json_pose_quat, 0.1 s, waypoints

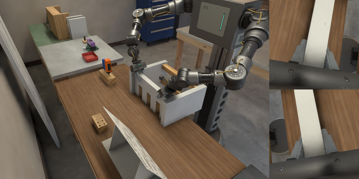R 521 -186 168, 1 59 -81, 100 -2 0, 35. L 525 43 167, -1 -58 -81, -100 2 0, 35. Base. Camera 1182 798 937, -42 -69 -59, -85 52 -1
{"right": {"position": [0.521, -0.186, 0.168], "rotation": [0.218, -0.678, -0.667, -0.221], "gripper": 0.035}, "left": {"position": [0.525, 0.043, 0.167], "rotation": [0.218, 0.667, -0.679, 0.215], "gripper": 0.035}, "base": [0.000, 0.000, 0.000]}

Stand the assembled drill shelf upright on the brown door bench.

{"right": {"position": [0.545, -0.184, 0.168], "rotation": [0.222, -0.672, -0.672, -0.219], "gripper": 0.000}, "left": {"position": [0.548, 0.045, 0.167], "rotation": [0.216, 0.670, -0.676, 0.216], "gripper": 0.000}, "base": [0.000, 0.000, -0.001]}
